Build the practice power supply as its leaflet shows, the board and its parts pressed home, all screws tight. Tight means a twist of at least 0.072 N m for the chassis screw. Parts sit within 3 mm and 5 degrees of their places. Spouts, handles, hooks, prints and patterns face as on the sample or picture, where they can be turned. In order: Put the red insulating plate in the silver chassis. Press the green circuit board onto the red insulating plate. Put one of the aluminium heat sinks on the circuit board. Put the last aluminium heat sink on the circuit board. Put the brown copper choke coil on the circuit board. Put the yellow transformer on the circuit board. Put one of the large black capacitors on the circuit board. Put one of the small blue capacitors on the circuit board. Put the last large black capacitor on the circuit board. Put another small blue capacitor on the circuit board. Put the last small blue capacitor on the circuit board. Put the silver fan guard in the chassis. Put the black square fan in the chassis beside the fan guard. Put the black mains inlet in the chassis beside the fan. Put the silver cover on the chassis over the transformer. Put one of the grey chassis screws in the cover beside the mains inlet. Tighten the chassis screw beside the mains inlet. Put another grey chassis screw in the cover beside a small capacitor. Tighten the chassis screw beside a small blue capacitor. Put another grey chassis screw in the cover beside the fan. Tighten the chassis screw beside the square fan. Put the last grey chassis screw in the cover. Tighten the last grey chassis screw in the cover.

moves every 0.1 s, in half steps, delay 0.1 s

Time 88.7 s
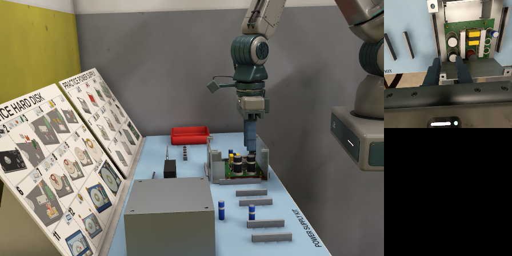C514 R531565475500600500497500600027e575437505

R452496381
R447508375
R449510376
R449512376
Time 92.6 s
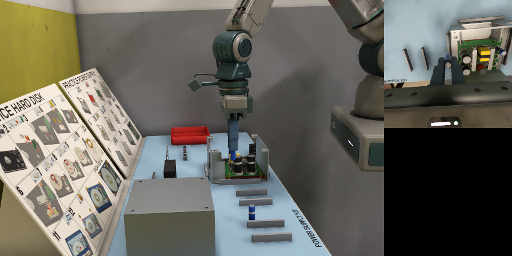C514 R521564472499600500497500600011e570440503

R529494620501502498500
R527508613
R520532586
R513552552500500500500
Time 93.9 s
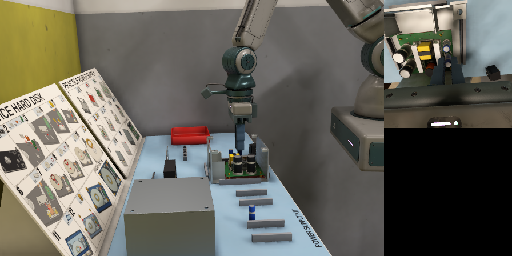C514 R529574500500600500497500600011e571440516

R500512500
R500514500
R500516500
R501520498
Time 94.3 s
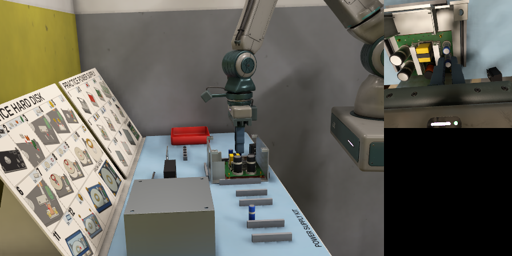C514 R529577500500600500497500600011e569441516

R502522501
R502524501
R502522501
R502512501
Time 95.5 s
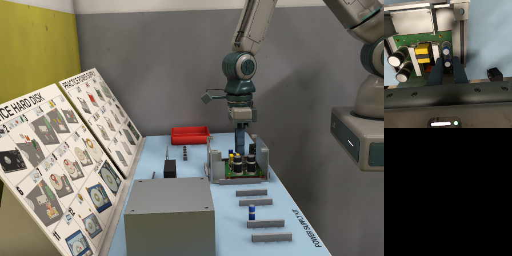C514 R529577500500600501497499600018e569442516

R500490497
R500472497
R498456479
R499450449
R497458415
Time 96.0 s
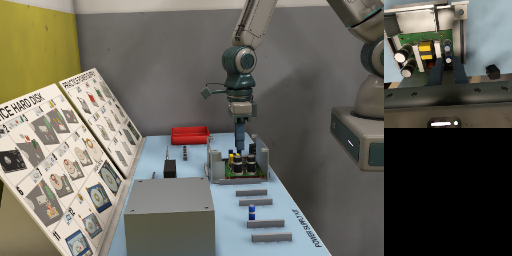C514 R529572499500600501497499600018e572439515

R494472392e503496457
R493486380500500500503
R493494377
R496498376
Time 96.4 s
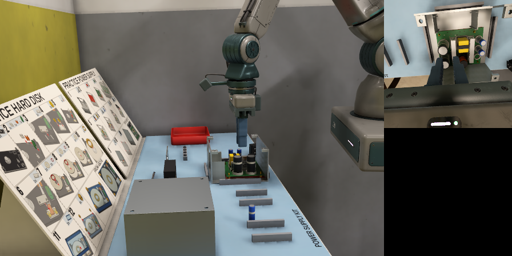C514 R527566478500600501497499600021e573438506

R496496376
R493496377
R493496377
R493500377497500500503
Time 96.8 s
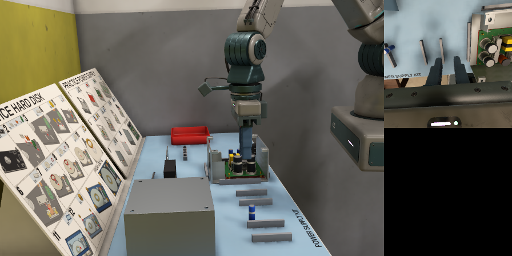C514 R526565452500600501497499600021e570442493

R495502378
R495514388
R496528406
R497538438
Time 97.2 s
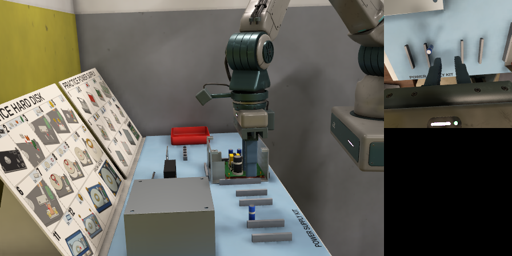C514 R524566427500600500498500600024e566449479

R499538472e483532477
R500528493500500500503e486520492
hold
hold
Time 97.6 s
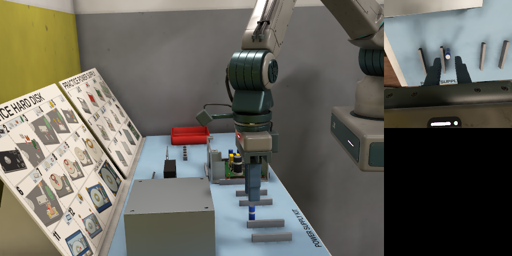C514 R524573418500600500498500600027e563456472

hold
R499500502
hold
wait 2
R500514500499500502500
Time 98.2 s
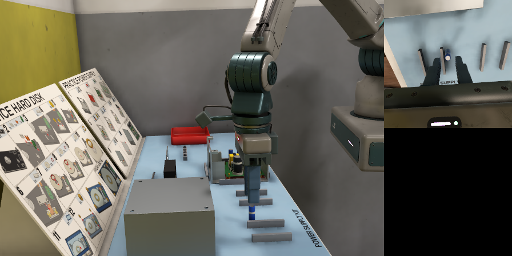C514 R524574418500600500498500600027e563457472

R500530500
R500536500
R500528500
R500516500
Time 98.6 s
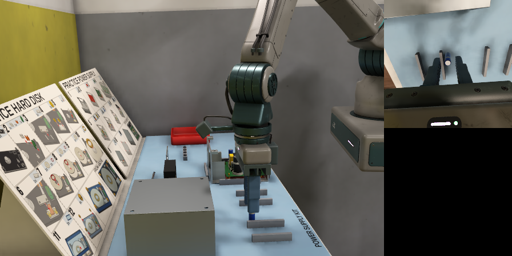C514 R524579418499600500498500600027e561459471

hold
hold
R500498500502500501474
hold
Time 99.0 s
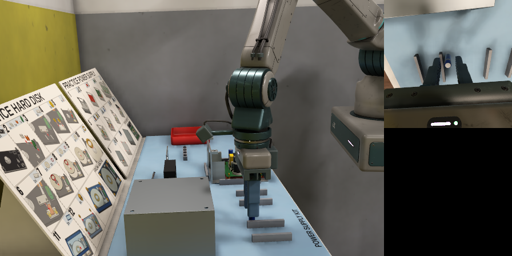C514 R524581418499600500498500600027e561460470

hold
hold
hold
R502500501
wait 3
R499480502
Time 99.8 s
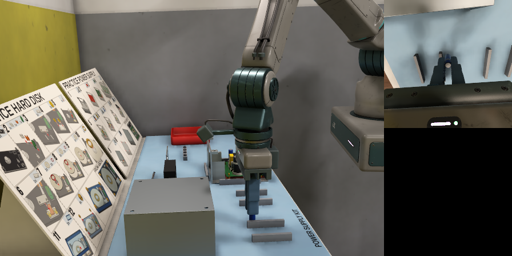C514 R524580418499600500498500600010e561460470

R501460508
R505446536
R509448567
R511458598
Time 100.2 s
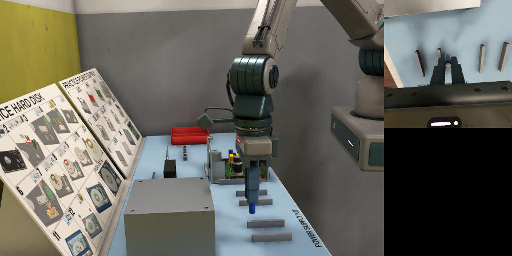C514 R524574421499600500498500600010e564455473

R513474615
R514484624
R516488625
R516488625e522466577
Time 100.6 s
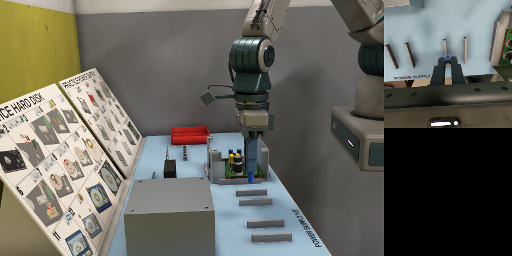C514 R527567444499600500497500600010e569444487

R513488625e522470577
R513488625500500497500e527472571
R514490624e532474564
R515494622e531478561
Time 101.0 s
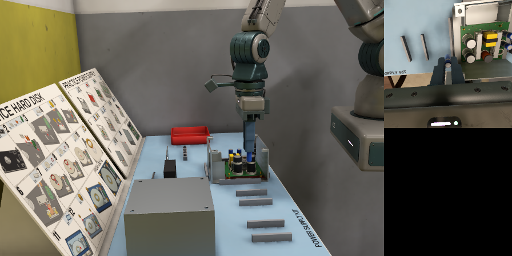C514 R530565470499600500497500600010e575437503

R514500621e527484558
R512516604e509496547
R510532580e491508536
R505538546
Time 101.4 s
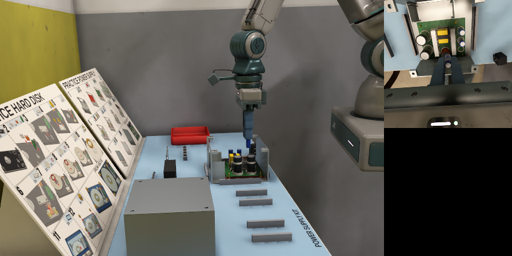C514 R533565494500600500497500600010e580434515

R501534518
R500522503
hold
hold
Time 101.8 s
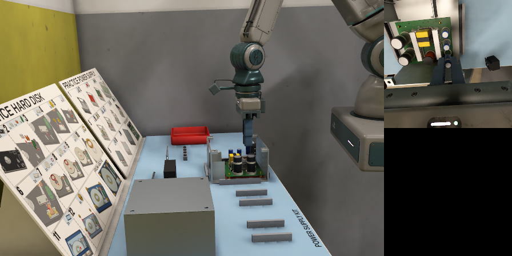C514 R534572500500600500497500600010e575437517

hold
R500510500
R500522500
R500522500
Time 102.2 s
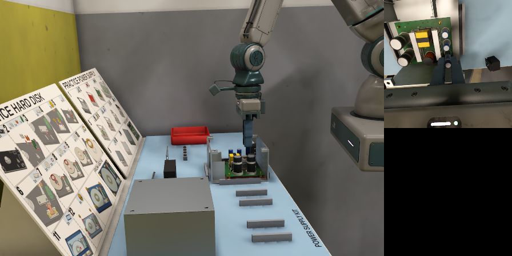C514 R534573500500600500497500600010e575437517

R500516500502500501500
R500514500
R501518498
R500520500
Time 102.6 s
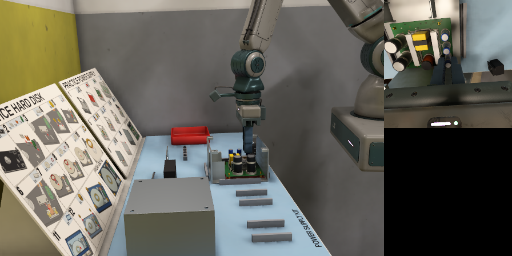C514 R534577500499600501497499600010e572439515

R502522501
R502522501
hold
R502512501
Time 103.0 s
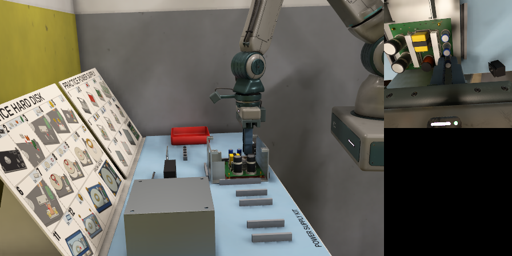C514 R534577500499600500497499600010e571440515

R502502501
R502500501
hold
hold
R502500501500500500510
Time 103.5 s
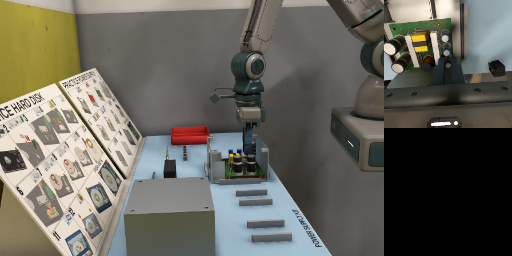C514 R534577500499600500497500600010e571440515

R502500501500500500507
hold
hold
R498488499500502500500
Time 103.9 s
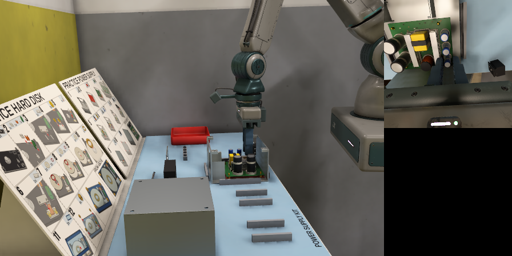C514 R534577500499600500497500600017e571440515

R495466496500510500500
R479450492500528500500
R453448482498550499500
R425456470498568499500
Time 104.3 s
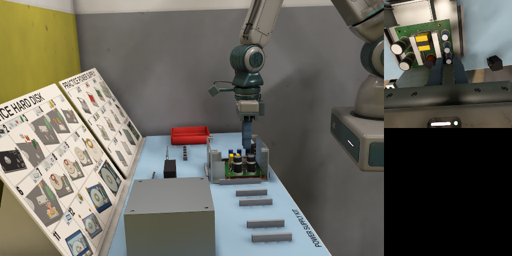C514 R533571500499600501506499600017e575437515

R401462462500580500500
R387468457500586500500
R379472454500588500500
R377474454500586500500e447544457
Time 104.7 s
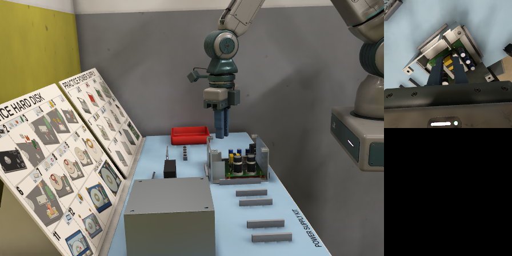C514 R514563493500600500557500582017e571439508

R381476455500586500500e447550457
R395486460499582502500e450554457
R413502466500576503500e456554459
R440518477500558503500
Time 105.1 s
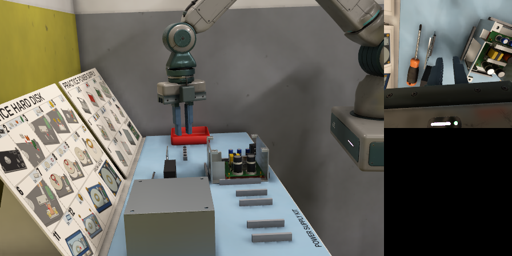C514 R489559484501600500594499533017e560450499

R468530489502538501500
R490526497500520500500
R497514500
hold
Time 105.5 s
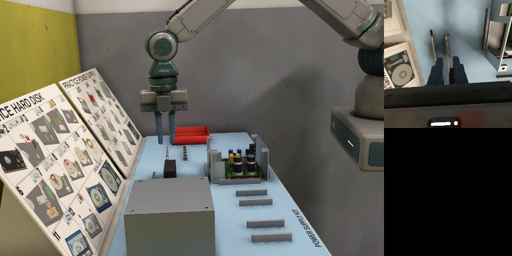C514 R481563481501600501600499503017e554457494

hold
hold
R502510501
R502520501499498502500
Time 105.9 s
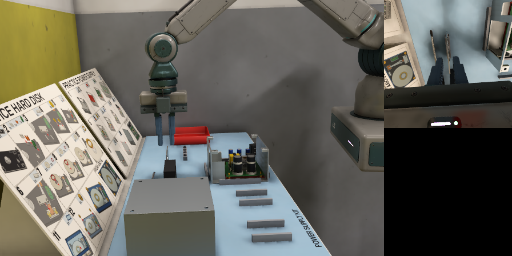C514 R481564481500600501600500502017e554458494

R502524501
R500520500
hold
R499504502
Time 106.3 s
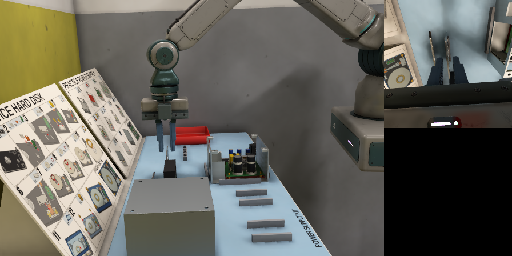C514 R481568481500600500600500503017e553459494

hold
R500500500500500500483
hold
hold
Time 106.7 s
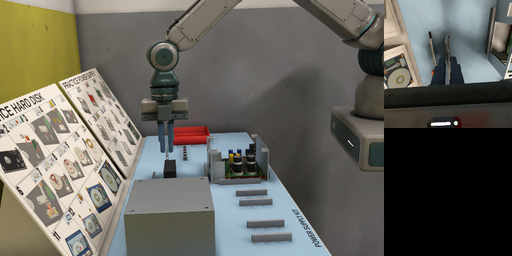C514 R481568481500600500600500503002e553459494

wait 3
R500488500
R500476500
R500466500
R502462501
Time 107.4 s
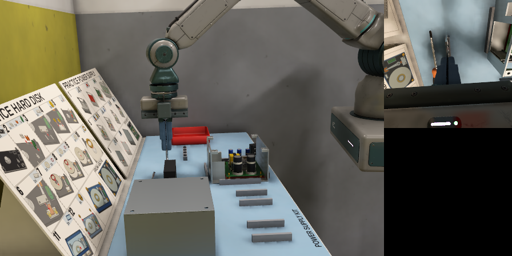C514 R481566481500600500600500503001e554458494

R503454502
R510444503
R531428506
R556414509
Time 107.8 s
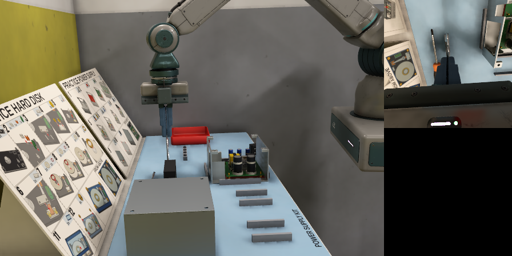C514 R482557481500600500600500503001e557453495

R585412517
R602428522
R600470520
R585514517
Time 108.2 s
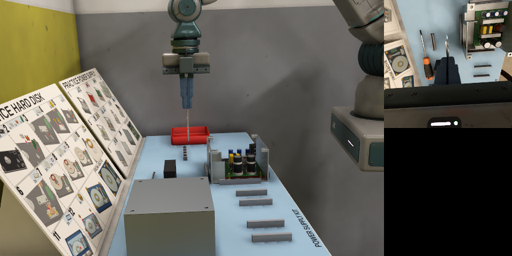C514 R497540484499600500600501503001e574438498

R550556510501502498500
R516576505
R502568501501500498500
R500548500
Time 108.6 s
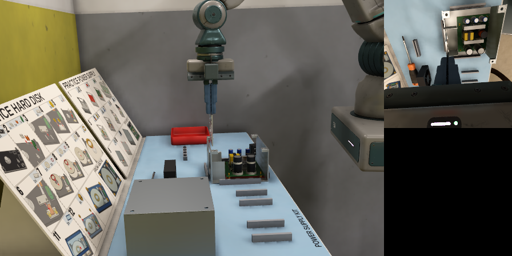C514 R509548486499600501600501503001e578435498

R500522500
hold
hold
hold
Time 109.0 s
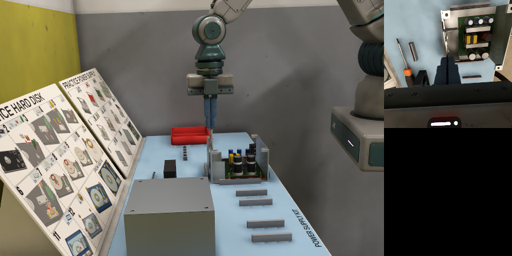C514 R509555486500600501600500503001e574438497

hold
R497502500
R497504500
R497506500
R497506500
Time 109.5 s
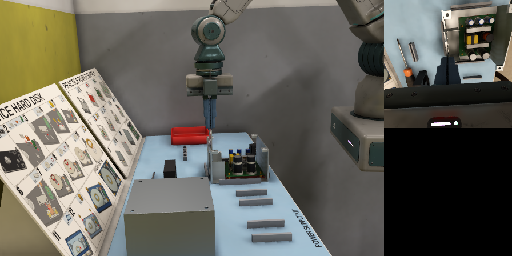C514 R508555486500600501600500503001e574438497

R499508502
R500508500
hold
hold
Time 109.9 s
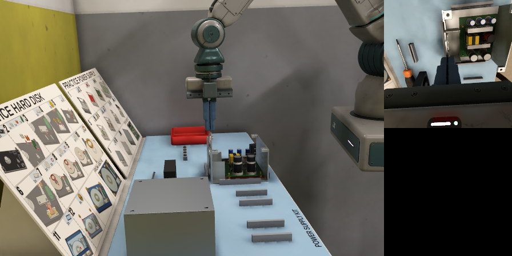C514 R508557486500600501600500503001e573439497

hold
R500514500
R500528500
R502538501
R502536501
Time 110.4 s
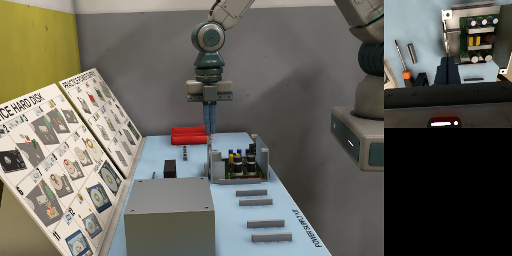C514 R508560486500600501600500503001e571440497

R502526501
R500518500
R500508500
hold
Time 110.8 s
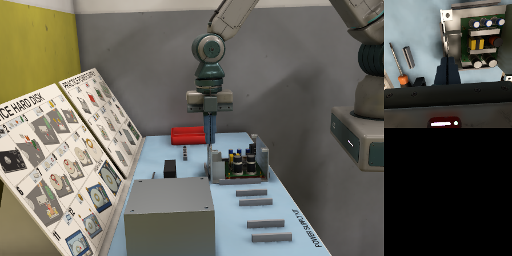C514 R508566486500600501600500503001e568443496

hold
R500500500500500500510
R500500500500500500508
hold
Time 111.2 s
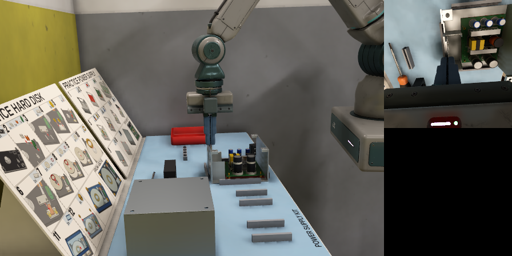C514 R508566486500600501600500503010e568443496

hold
R500496500
R498480499500494500500
R496464495500482500504
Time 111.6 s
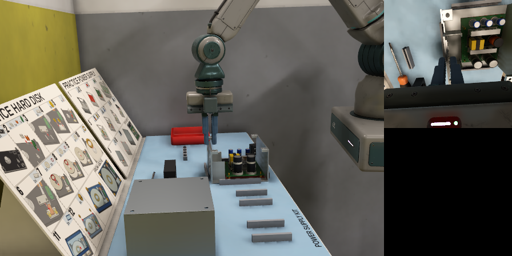C514 R508565486500600501600500503008e568443496

R487460478500460500500
R474468458498438499514e493502512
R462480441498424499500
R455490433500416500517
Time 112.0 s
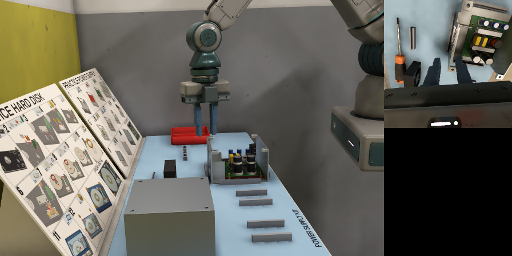C514 R504558480500600500593500536026e570441498

R451496423500414500500
R449498419500414500516
R451500423500414500500
R453504429499416502517
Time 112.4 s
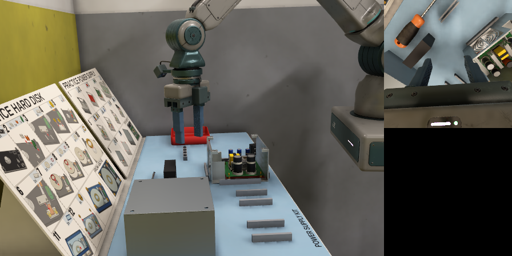C514 R494557464500600501555499583059e562448496

R461514438499422502500
R469522451500432500516
R482528471500452500500
R491528488499474502500
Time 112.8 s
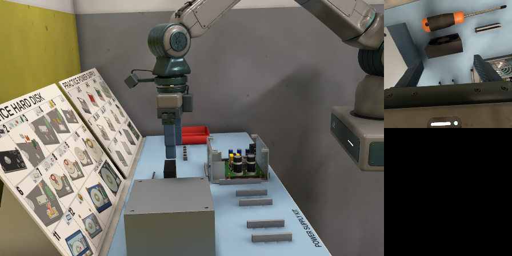C514 R486560453500600501505499600092e554458492

R498518499499490502500
hold
R500500500500500500500
hold
R500504500
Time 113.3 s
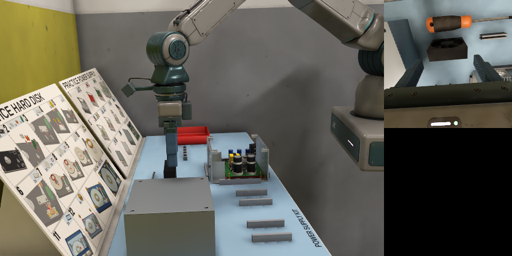C514 R486564452500600501498499600092e552461492

R500520500
R500536500
R500542500
R500536500
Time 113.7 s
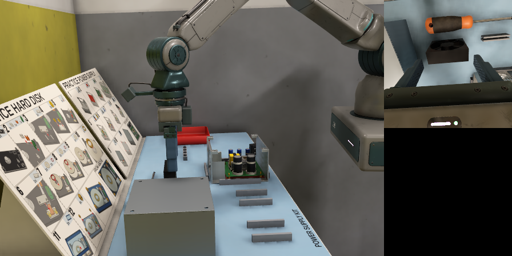C514 R486567452500600500498499600092e550463491

R500520500
R502508501
hold
hold
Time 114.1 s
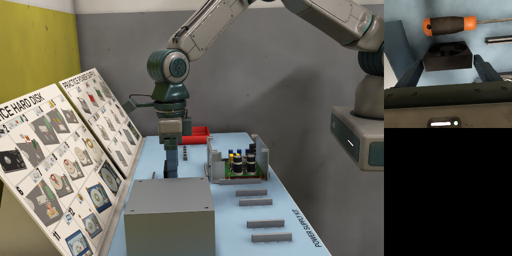C514 R486572452500600500498500600092e549466491

R500500500500500500460
R500500500500500500460
R500500500500500500460
R500500500500500500490
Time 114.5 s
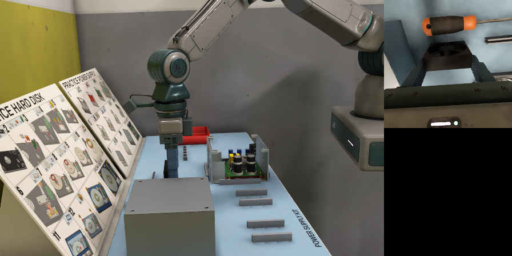C514 R486572452500600500498500600077e549466491

R500500500500500500490
R500500500500500500490
hold
hold
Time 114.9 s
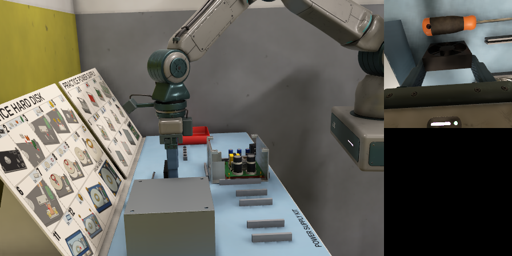C514 R486572452500600501498499600077e549466491

hold
hold
R502478501
R505456506
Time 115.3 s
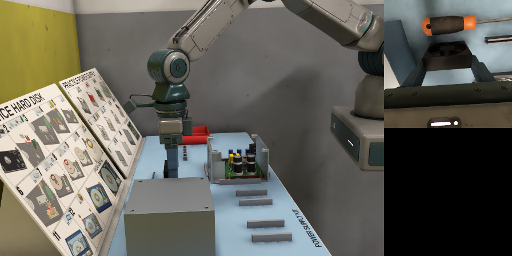C514 R486572452500600501498499600077e549466491

R522434527e530448533
R541426551
R559426575
R570432586
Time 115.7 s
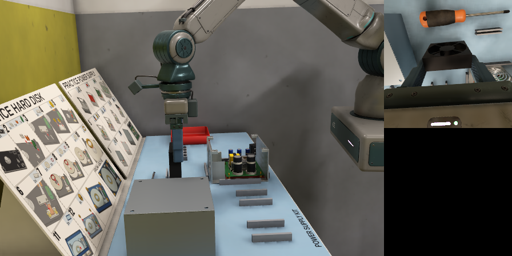C514 R490561457499600501498499600077e555456496

R575438590
R576444592
R575466590
R567492581
